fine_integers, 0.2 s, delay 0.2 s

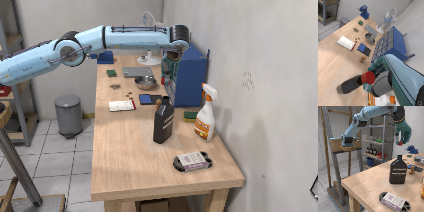R 947 -83 1196, 0 0 -100, 6 100 0, 33, tips 15 22 124, 21 70 125, 4 69 125, -12 64 122, -28 66 109. Camera 710 -1072 1649, 19 85 -50, 98 -18 6
94749,-8306,119582,-982,-31373,53,3261,1500,2203,12426,2076,7033,12525,426,6895,12520,-1234,6405,12167,-2762,6569,10941

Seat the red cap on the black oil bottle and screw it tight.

95577,-7697,119447,-718,-31382,49,1784,1611,3445,12128,2028,6222,12346,471,6405,12390,-1236,6433,12171,-2754,6559,10940
